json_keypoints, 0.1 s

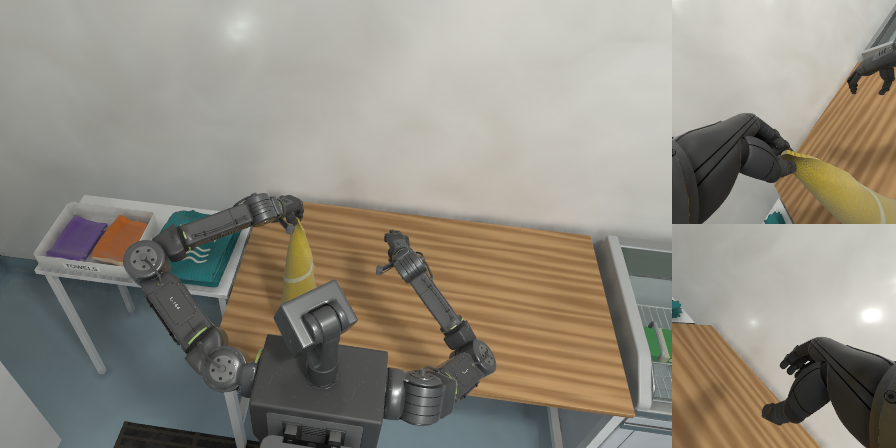R 624 -141 385, 43 12 -90, 86 24 44, 50, tips 12 8 104, 17 71 106, 3 71 105, -10 71 102, -23 74 92. L 556 131 534, 22 -9 -97, -90 37 -24, 1, tips 12 -32 105, 18 -48 106, 3 -44 105, -11 -40 103, -23 -42 92. Base. Camera -511 -95 1651, 69 7 -72, 14 -99 3
{"right": {"points": [572.9, -156.2, 492.8, 593.6, -149.8, 369.6, 654.5, -133.1, 400.9], "thumb": [12.3, 8.0, 104.5], "index": [17.4, 71.0, 105.6], "middle": [3.1, 71.1, 105.2], "ring": [-10.5, 71.3, 102.4], "little": [-23.2, 74.3, 91.7]}, "left": {"points": [529.6, 141.7, 650.2, 546.6, 134.8, 531.1, 565.4, 126.9, 536.1], "thumb": [12.1, -32.1, 104.6], "index": [17.7, -47.7, 105.6], "middle": [3.2, -43.7, 105.1], "ring": [-10.9, -39.9, 102.5], "little": [-23.5, -41.7, 91.7]}, "base": [0.0, 0.0, 0.000]}

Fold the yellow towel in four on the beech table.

{"right": {"points": [571.6, -157.4, 489.8, 589.7, -148.8, 366.1, 652.4, -131.5, 397.5], "thumb": [12.4, 7.0, 104.5], "index": [17.4, 71.8, 105.5], "middle": [3.1, 71.9, 105.2], "ring": [-10.5, 72.0, 102.4], "little": [-23.1, 74.5, 91.7]}, "left": {"points": [526.8, 140.6, 650.5, 545.1, 133.2, 531.7, 563.0, 125.0, 536.7], "thumb": [12.6, -33.3, 104.2], "index": [17.4, -46.2, 104.6], "middle": [3.3, -43.4, 104.9], "little": [-23.4, -41.7, 91.7]}, "base": [0.0, 0.1, 0.000]}
